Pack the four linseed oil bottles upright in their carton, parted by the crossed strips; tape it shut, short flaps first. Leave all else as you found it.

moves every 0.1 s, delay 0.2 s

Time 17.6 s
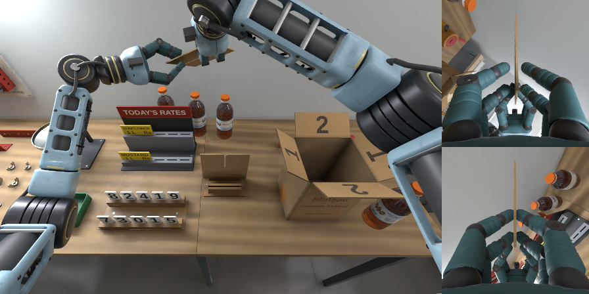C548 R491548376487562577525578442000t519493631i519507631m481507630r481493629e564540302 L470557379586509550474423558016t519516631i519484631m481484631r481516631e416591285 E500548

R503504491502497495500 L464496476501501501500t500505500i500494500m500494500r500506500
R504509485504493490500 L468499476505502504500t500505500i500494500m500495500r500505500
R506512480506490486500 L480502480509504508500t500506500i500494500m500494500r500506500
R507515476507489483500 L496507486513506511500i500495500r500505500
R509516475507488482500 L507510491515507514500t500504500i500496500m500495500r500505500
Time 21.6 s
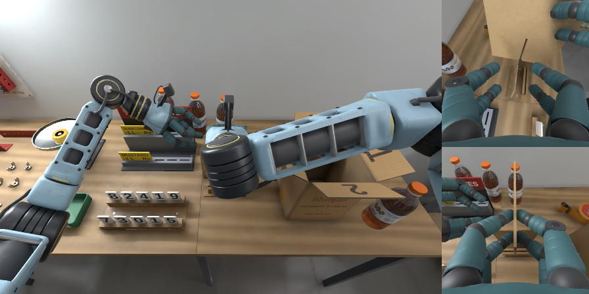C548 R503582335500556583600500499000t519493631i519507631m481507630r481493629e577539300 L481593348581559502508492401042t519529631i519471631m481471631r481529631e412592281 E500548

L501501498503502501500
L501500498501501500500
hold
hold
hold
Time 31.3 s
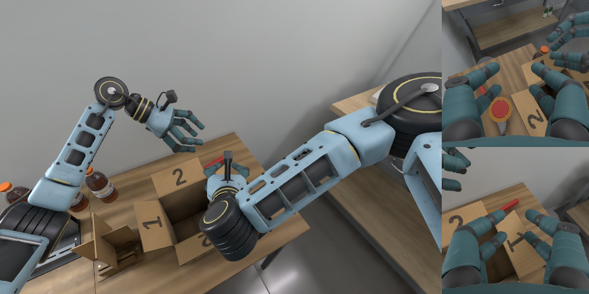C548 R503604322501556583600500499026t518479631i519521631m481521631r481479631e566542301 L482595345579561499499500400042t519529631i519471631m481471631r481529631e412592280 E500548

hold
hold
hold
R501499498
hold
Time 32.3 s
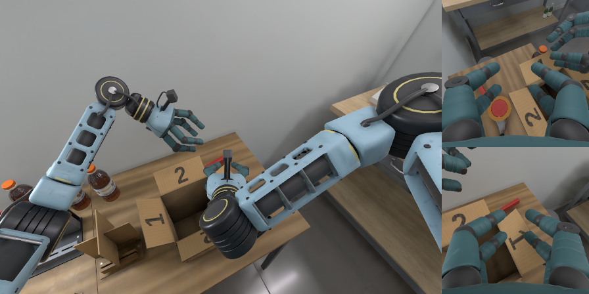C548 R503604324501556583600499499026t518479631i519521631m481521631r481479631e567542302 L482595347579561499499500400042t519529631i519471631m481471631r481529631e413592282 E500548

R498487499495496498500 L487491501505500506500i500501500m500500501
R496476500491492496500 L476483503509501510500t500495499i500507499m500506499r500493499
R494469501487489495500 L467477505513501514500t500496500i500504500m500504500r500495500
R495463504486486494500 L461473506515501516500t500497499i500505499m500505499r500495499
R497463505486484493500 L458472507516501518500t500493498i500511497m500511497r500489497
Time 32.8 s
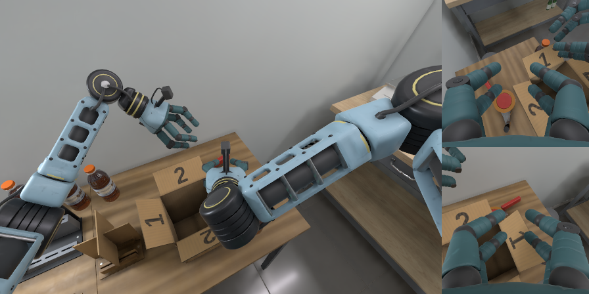C548 R501598324497563578600496507026t518479631i519521631m481521631r481479631e572537301 L475591348573568505498509400034t519525631i519475631m481474631r481525631e409588283 E500548

R501466506487482493500 L458472507516501518500t500499500i500502500m500502500r500497500
R505471506488482492500 L458472507516501519500t500495499i500507498m500507498r500492498
R509478505489482491500 L458472507516501519500t500502501i500498501m500498501r500502501
R512485505490482490500 L458472507516501518500t500497499i500505499m500506499r500495499
R515492504491481489500 L458472507516501518500t500498501i500500502m500501502r500501502
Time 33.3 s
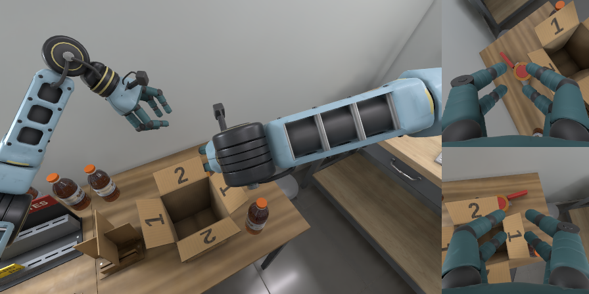C548 R501586326489576564595489530026t518479631i519521631m481521631r481479631e581530296 L458581352555581520492529404022t519520630i519482629m481481629r481517629e402580283 E500548

R518498504491481489500 L458472507516501518500i500501502r500498502e481475494
R520504502491481489500 L457471506515500519500t500498501i500501501m500501501e481475492
R521509500491482489500 L457470504515499519500t500500501i500501500m500501500r500499500e479472489
R521513498492482489500 L455467499513498520500t500495499i500508498m500509498r500492497e479472486
R521516497491482489500 L454464494512496521500t500498500i500501500m500501500r500500499e479469484
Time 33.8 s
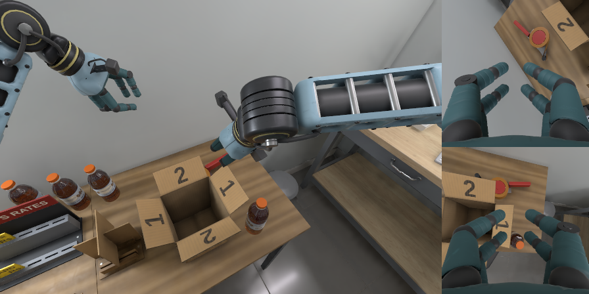C548 R509585328487587547579480559026t518479631i519521631m481521631r481479631e592530291 L437568356531586541480548414019t519518631i519483631m481483631r481516631e392567280 E500548

R522518496491481489500 L453462490511495521500t500495499i500506498m500506498r500493498e480468482
R522520495491481490500 L453461488510494521500t500500501i500497501m500497501r500503501e481469480
R522522494491481491500 L453461489510494521500e484471481
R521524492490481492500 L454462488510494521500e488478483
R521524491490480493500 L460473484508495522500t500501500
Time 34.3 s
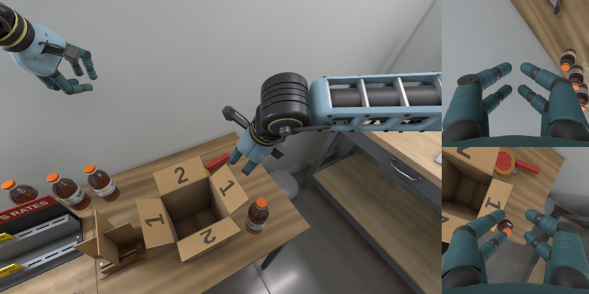C548 R517592327489594534558479578026t518479631i519521631m481521631r481479631e596532289 L419554354504584555471554421012t519515631i519487630m481487630r481512630e385557274 E500548

R520525490490480495500 L468487478506495521500
R519525490490480496500 L483510475502495516500
R518525489489480497500 L496529474498495508500
R518525488489479498500 L508547476494495499500
R517526488490480499500 L515557479491496492500
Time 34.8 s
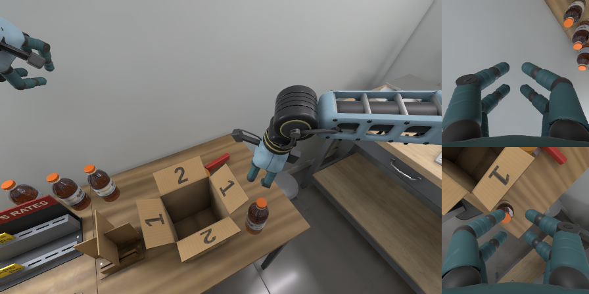C548 R525603323490598516531487594026t518479631i519521631m481521631r481479631e601538287 L404548346478575562462551423016t519516631i519484631m481484631r481515631e379551264 E500548

R513530490492483499500e504513499 L519562480490496488500
R509533493494488500500e501512501 L520563480490496487500
R505531496 L518561478490494486500
R503525497 L514560475490492486500
R501515498 L509555470489488486500
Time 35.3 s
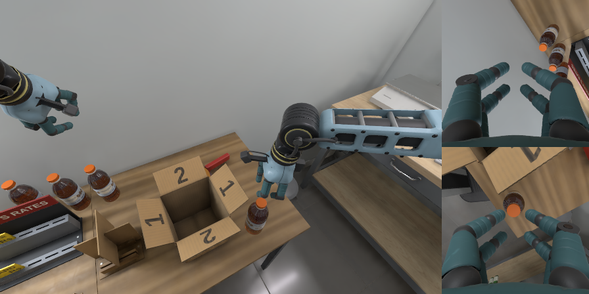C548 R530617319489599501506500600026t518479631i519521631m481521631r481479631e604545286 L411575337484585550474545414016t519516631i519484631m481484631r481515631e374554253 E500548

L504552466489486487500
L501549464489484487500
L500548463489483487500
L499548463488482487500
R501500499 L499549463488482488500
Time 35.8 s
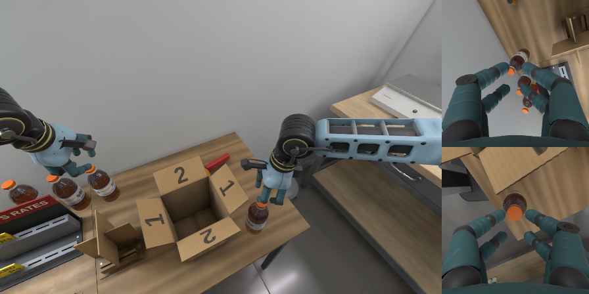C548 R531621319489599501506500600026t518479631i519521631m481521631r481479631e604546287 L413596325492593535497535406016t519516631i519484631m481484631r481515631e373552245 E500548

L499549464488483488500
L500548463489483488500
L499548463489483487500
L499545464489483488500
L499532475492488492500
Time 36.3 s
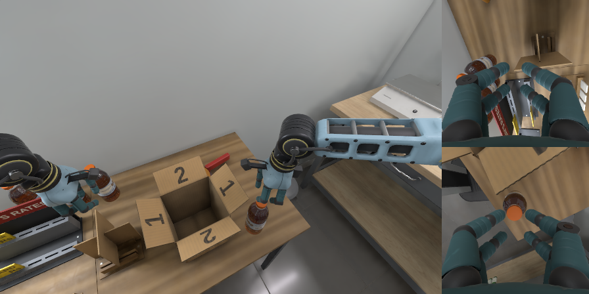C548 R531621319489599501506500600026t518479631i519521631m481521631r481479631e604546287 L413620308504598517530515406016t519516631i519484631m481484631r481515631e372546235 E500548

L500516486
L501505495
hold
hold
hold
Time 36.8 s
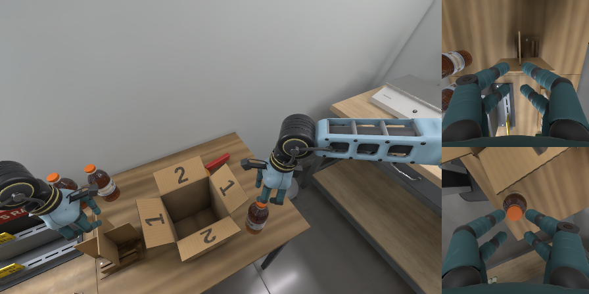C548 R531621319489599501506500600026t518479631i519521631m481521631r481479631e604546287 L412628302510599511540506409016t519516631i519484631m481484631r481515631e372545234 E500548

L500516493499497498500
L500533489497495496500
L500547489
L500549494498497498500
L500545498
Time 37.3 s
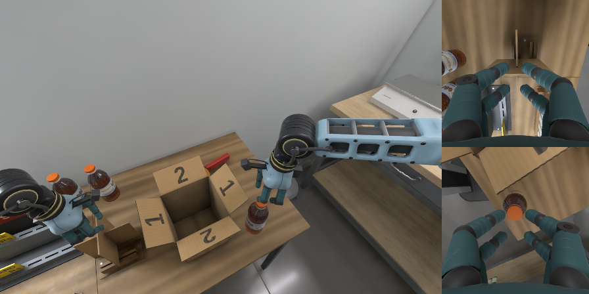C548 R531621319489599501506500600026t518479631i519521631m481521631r481479631e604546287 L412637299513599509544502410016t519516631i519484631m481484631r481515631e372547236 E500548

L500538499
L501527499
L501518498
hold
hold
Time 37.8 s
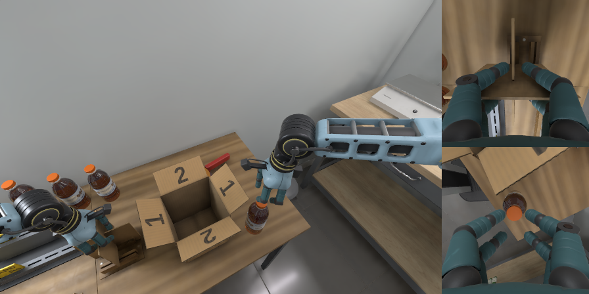C548 R531621319489599501506500600026t518479631i519521631m481521631r481479631e604546287 L412652299513599508545501411016t519516631i519484631m481484631r481515631e372555240 E500548

hold
Lt500495500i500504500m500505500r500496500
hold
Lt500495500i500504500r500496500
Lt500495500i500504500m500505500r500496500
Lt500495500i500504500m500505500r500496500
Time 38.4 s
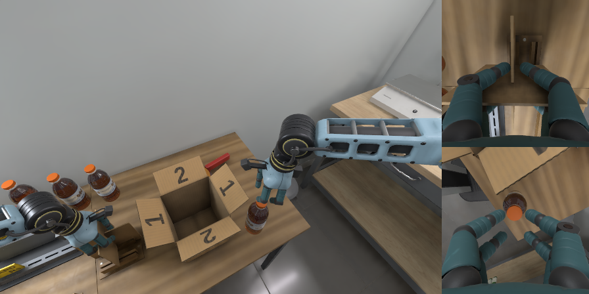C548 R531621319489599501506500600026t518479631i519521631m481521631r481479631e604546287 L412653299513599508545501411010t519513631i519486631m481487631r481513631e372555240 E500548

Lt500495500i500504500m500505500r500496500
Lt500498500i500504500m500501500r500496500
L501495499t500500499i500499500m500500499r500496500
L501489499t500496498i500504498m500506497r500497498
L501478499t500490495i500513493m500515493r500489494
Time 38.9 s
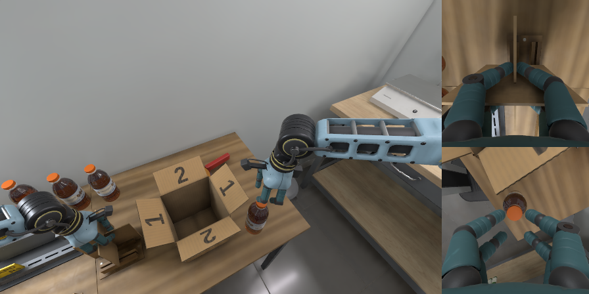C548 R531621319489599501506500600026t518479631i519521631m481521631r481479631e604546287 L412653299513599508545501411001t519507632i519491631m481491632r481508631e372555240 E500548

L500469499t500485493i500521489m500522489r500482490
L501459499t500485493i500522489m500523488r500480489
L501453498i500521489
L501445499
L500439499
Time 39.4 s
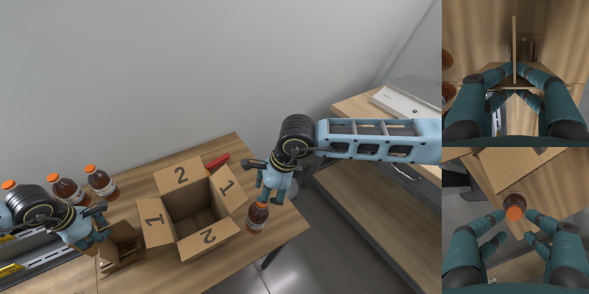C548 R531621319489599501506500600026t518479631i519521631m481521631r481479631e604546287 L412642299513599509545502411000t519505630i519492630m481493631r481506630e372548236 E500548

L500435499e503480478
L501433499
L504433500
L508434501500498500500
L513436502499497500500
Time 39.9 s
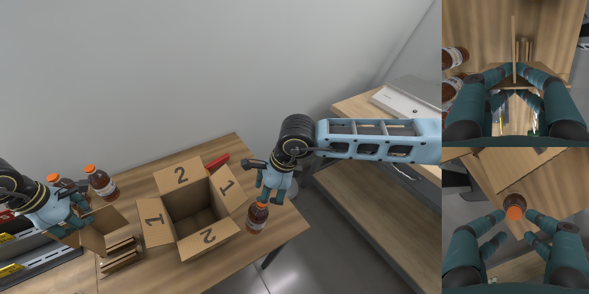C548 R531621319489599501506500600026t518479631i519521631m481521631r481479631e604546287 L412618299513599509545502411000t519505631i519492630m481493631r481506630e373540229 E500548

L518438503499495499500
L525442504499494499500
L532448505499493499500
L540459507500492500500
L547470509500492499500
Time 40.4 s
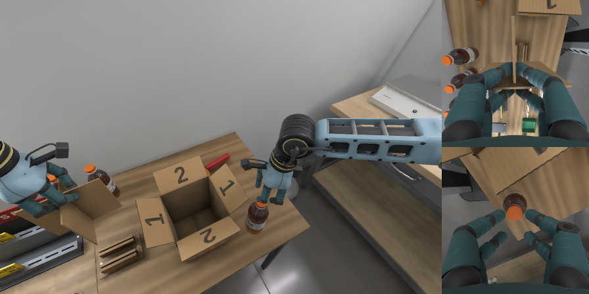C548 R531621319489599501506500600026t518479631i519521631m481521631r481479631e604546287 L419589301513599509550502414000t519505631i519492630m481493631r481506630e373542232 E500548

L555482511500492499500e513545580
L561491512499492499500e524539584
L566497513499492499500e531524580
L568498513500492500500e537506573
L568499512500492500500e538490563
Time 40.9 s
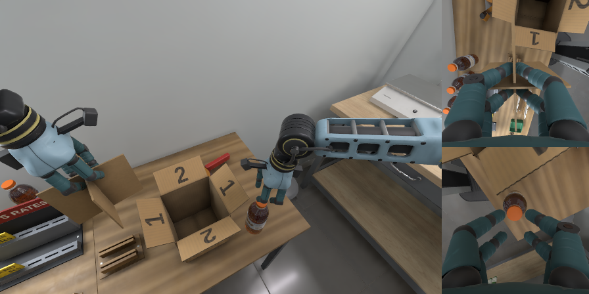C548 R531621319489599501506500600026t518479631i519521631m481521631r481479631e604546287 L437580304512599510559501419000t519505631i519492630m481493631r481506630e376556256 E500548

L567499511501492500500e539481555
L565502511500492499500e543482549
L562507511501492499500
L552516510500494499500
L539526507501495499500
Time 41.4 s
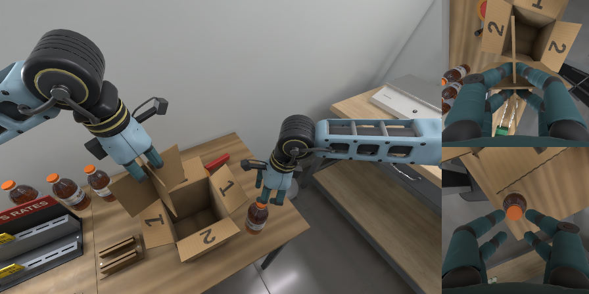C548 R531621319489599501506500600026t518479631i519521631m481521631r481479631e603546287 L468580311510599510569501428000t519505631i519492630m481493631r481506630e396553287 E500548

L523528504
L510525501
L502516499500500498500
L499508498
hold
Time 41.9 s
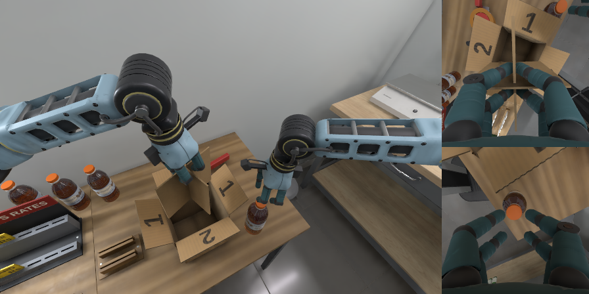C548 R530621318489599501506500600026t518479631i519521631m481521631r481479631e603546286 L480589313509599511573501432000t519505631i519492630m481493631r481506630e403556292 E500548

hold
hold
hold
hold
R499499498
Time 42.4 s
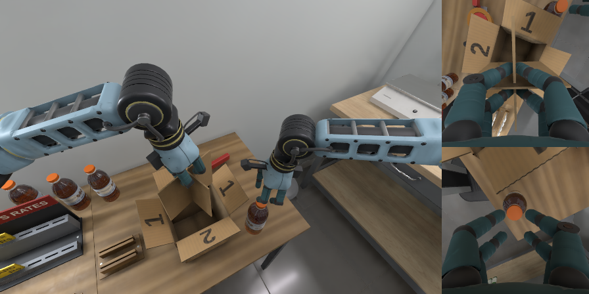C548 R531621319489599501506500600026t518479631i519521631m481521631r481479631e603546286 L481591313511599511573500431000t519505631i519492630m481493631r481506630e403557292 E500548

L498500499
R499499499
Lt500487493i500522488m500521489r500480488
R499500499
L500499498
hold
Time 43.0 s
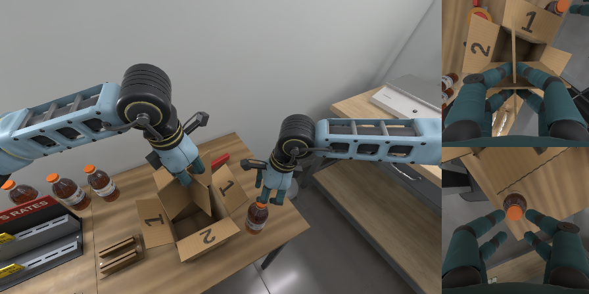C548 R530621319489599501506500600026t518479631i519521631m481521631r481479631e603546287 L480591313511599511573500431000t519505631i519492630m481493631r481506630e402557292 E500548

hold
R500504499 L500503498
R500510498 L500507498
R500521498500499499500 L501514498501501501500
R499529497 L501520498501502501500
R499531498t500504499i500494499m500494499r500506499 L501527498
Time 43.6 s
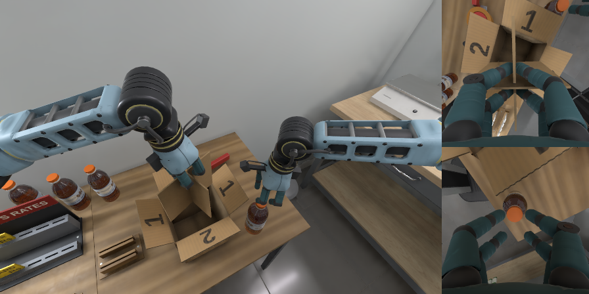C548 R530624318489599501506500600026t518479631i519521631m481521631r481479631e603548287 L480593313510599511573500431000t519505631i519492630m481493631r481506630e402558292 E500548

R499528498t501500500i500501500m500500501r500500501 L500532498500501501500
R500521498t500504499i500493498m500493498r500507498 L500537498500501501500
R500514498t500503501i500497501m500497501r500503501 L500540498
Ri500497501m500496501r500504501 L500545499500503500500
R500503499t500503501i500498501m500497501r500503501 L499548499500504500500
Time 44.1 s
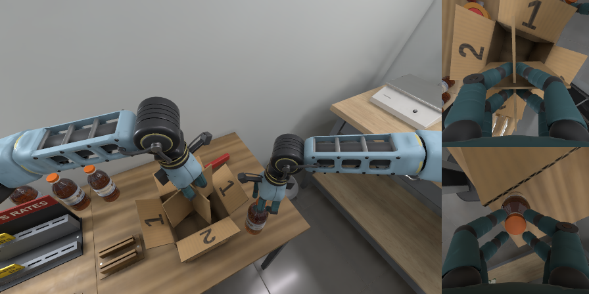C548 R530635318490600500505500600018t519482630i519516630m481516630r481484630e601552289 L481607313509599511571501430000t519505630i519492630m481493631r481506630e402564290 E500548

Rt500505500i500496500m500495500r500505500 L499550499501507500500
Rt500506500i500495500m500494500r500506500 L499549498501509500500
Rt500506500i500495500m500497500r500506500 L499547498501513499500
Rt500504498i500495498m500494497r500506497 L499546498500515499500
Rt500508496i500486494m500485493r500514493 L499545499500516500500
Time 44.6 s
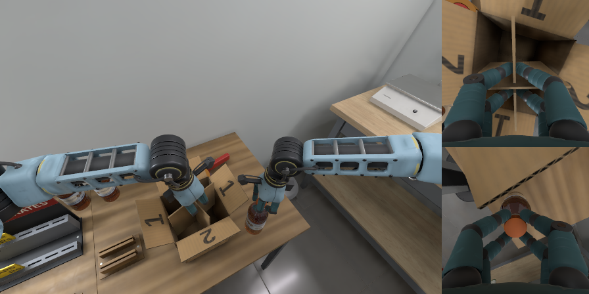C548 R530636318490600500505500600010t519487632i519514632m481513632r481488632e601553289 L481628313510599510563502423000t519505630i519492630m481493631r481506630e401572287 E500548

Rt500513493i500479489m500477488r500521488 L499544499500516500500
Rt500513493i500479489 L500540499501514500500
L500535499501511500500
L500528498
R500497498 L500521498
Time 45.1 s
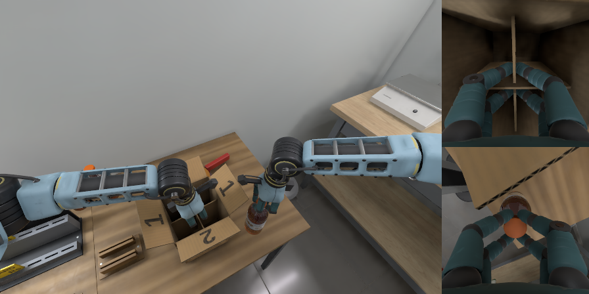C548 R530636318490600500505500600003t520491629i519510630m481508630r481491630e600553289 L480646313512599508545501411000t519505630i519492630m481493631r481506630e402578285 E500548

R500493499 L499515498
R500486499 L499510499t500490496i500517492m500516492r500484492
R500473499500502500500 L500505499500500499500t500497499i500506498m500506498r500494498
R500460499500505500500e506482495 Lt500501500i500499500m500499500r500501500
R502447499500510500500e507477493 Lt500503500i500497500m500497500r500503500
